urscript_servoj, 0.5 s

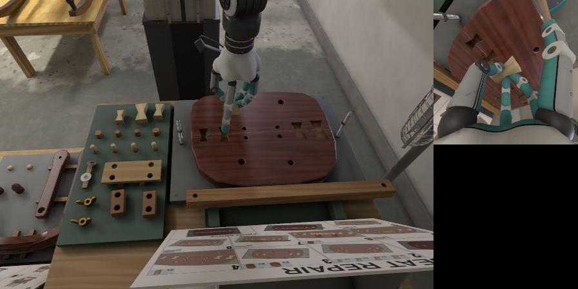R joints -20 38 121 -1 21 -68, 461 146 972, 0 -1 -100, 0 100 -1, 15, tips 0 -16 146, 89 -29 145, 9 12 146, -8 12 146, -89 -29 145. Torso joints 868. Base. Camera 958 70 1435, -61 4 -79, 6 100 1
servoj([-0.3530, 0.6633, 2.1188, -0.0243, 0.3640, -1.1954])
rq_move(231)
set_thumb([0.000, -0.016, 0.146])
set_index([0.089, -0.029, 0.145])
set_middle([0.009, 0.012, 0.146])
set_ring([-0.008, 0.012, 0.146])
set_little([-0.089, -0.029, 0.145])
set_torso([0.868])
set_base([0.000, 0.000, 0.0000])

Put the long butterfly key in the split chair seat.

servoj([-0.5779, 0.8256, 1.8182, 0.0011, 0.4980, -0.9937])
rq_move(255)
set_thumb([0.000, -0.005, 0.140])
set_middle([0.010, 0.002, 0.143])
set_ring([-0.010, 0.004, 0.143])
set_base([0.000, 0.000, 0.0002])
